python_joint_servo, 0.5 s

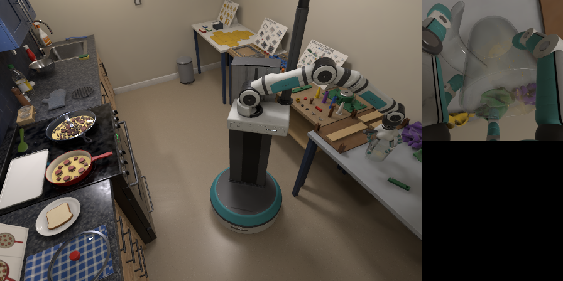R joints -90 58 65 13 48 -53, 14 729 159, -17 17 -97, -69 69 24, 157, tips 0 -82 149, 48 -14 150, 50 72 146, -51 74 146, -49 -15 150. Torso joints 751. Base. Camera 1117 121 1125, -68 -23 -70, -26 96 -7
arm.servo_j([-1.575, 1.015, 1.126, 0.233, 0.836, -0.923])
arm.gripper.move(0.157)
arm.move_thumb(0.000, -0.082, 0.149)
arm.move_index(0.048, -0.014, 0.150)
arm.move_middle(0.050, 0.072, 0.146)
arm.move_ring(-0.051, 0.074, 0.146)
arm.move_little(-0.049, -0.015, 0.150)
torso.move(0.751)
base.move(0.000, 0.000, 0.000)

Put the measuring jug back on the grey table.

arm.servo_j([-1.573, 1.017, 1.132, 0.237, 0.825, -0.928])
arm.gripper.move(0.142)
arm.move_thumb(0.000, -0.053, 0.153)
arm.move_index(0.038, -0.013, 0.149)
arm.move_middle(0.038, 0.051, 0.152)
arm.move_ring(-0.039, 0.053, 0.152)
arm.move_little(-0.037, -0.013, 0.149)
